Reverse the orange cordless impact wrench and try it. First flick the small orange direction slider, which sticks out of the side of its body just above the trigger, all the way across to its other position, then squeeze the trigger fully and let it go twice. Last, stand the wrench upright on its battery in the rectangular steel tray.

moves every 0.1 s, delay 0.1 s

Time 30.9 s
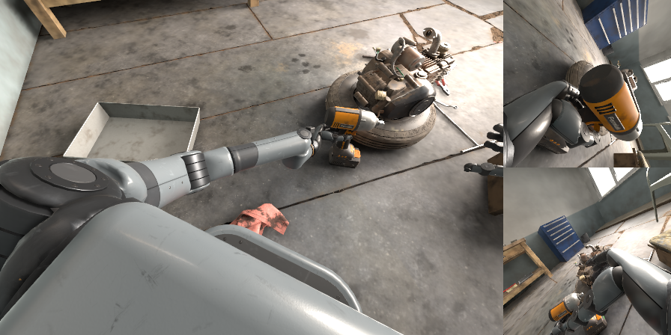C559 R617585311440533573575491566096t517487622i529606623m506607625r482607621e609563173 L581645372600496502501463407050t517486624i526423625m506415625r483408621e462604310

Lt501483497i499511498m500506499r500503500
Lt502473494i499516497m500509499r500504500
Lt502478495i499514497m500508499r500505500
Lt501489498i499514498m500510499
Lt502498500i499509499m500507499
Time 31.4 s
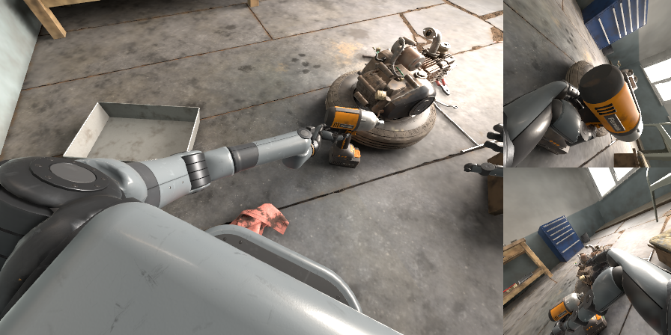C559 R617585311440533573575491566096t517487622i529606623m506607625r482607621e609563173 L581646372600497502501463407031t515470621i526427624m506418624r484411621e462604309

Lt502502501i499507499m500505499r500502500
Lt503504501i500504499m500503500r500501500
Lt503505501i500503499m500502500
L500499500500500500500t503506501i500502500
hold
Lt502504501
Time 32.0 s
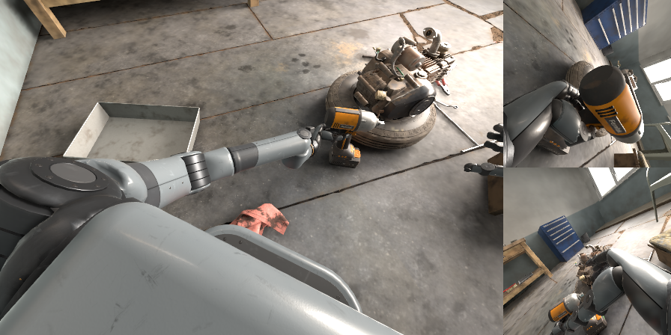C559 R617585311440533573575491566096t517487622i529606623m506607625r482607621e609563173 L581646372600497502501463407039t516478623i526426625m506419625r484412621e462604309

hold
Lt499500500i500503499
Lt500499500i500501500m500501500
Lt500500499i500499500m500499500r500499500
L500500499t500501500i500499500
R500500500 Lt500502500i500498500m500498500r500498500
Lt500503500i500498500m500498500r500497500
Lt500506500i500495500m500495500r500495500
